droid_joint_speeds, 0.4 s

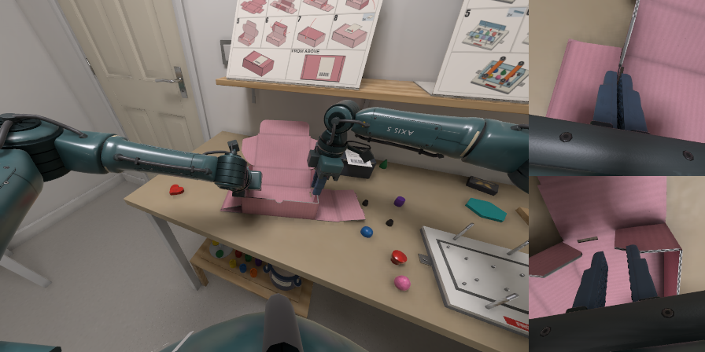R joints 99 31 -97 88 -80 84 -34, 507 -118 69, 0 9 -100, -100 1 0, 21. L joints 99 31 -109 112 47 -71 93, 534 94 44, 68 0 -74, -1 -100 -1, 3. Torso joints 251. Base. Camera 114 6 411, 79 5 -62, 7 -100 0

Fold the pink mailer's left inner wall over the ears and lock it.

[0.02, 0.04, 0.00, 0.09, -0.04, -0.03, 0.05, 0.80, 0.11, 0.04, 0.03, 0.08, 0.19, -0.03, -0.06, 1.00, 0.005, 0.000, 0.000, 0.000]
